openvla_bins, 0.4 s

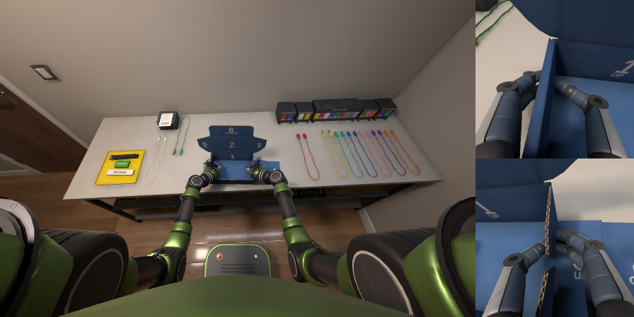R 90 45 998, -13 -27 95, 99 -7 11, 0, tips 0 -8 144, 12 7 147, -12 5 144. L -142 26 1000, -5 -44 90, 100 -1 5, 11, tips 0 9 143, 12 -19 148, -12 -19 148. Base. Head 0 58. Camera 1696, 0 -53 -85

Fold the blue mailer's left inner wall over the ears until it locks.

127 127 125 128 128 128 0 128 128 128 128 128 128 128 128 128 127 120 126 131 128 127 1 128 128 128 128 128 128 128 128 128 128 128 128 128 128
